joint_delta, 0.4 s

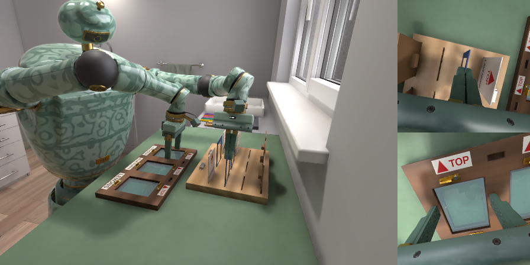R joints 125 -15 -109 85 138 -84 97, 418 132 29, -8 -4 -100, 33 -94 1, 84. L joints 106 24 -76 72 122 -98 5, 671 87 101, 11 -34 -93, -95 -31 0, 0. Torso joints 143. Base. Camera 926 -443 377, -53 78 -34, 82 57 2

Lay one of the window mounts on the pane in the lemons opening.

R513505508504513490503501 L512499501500512489509499 B500500500
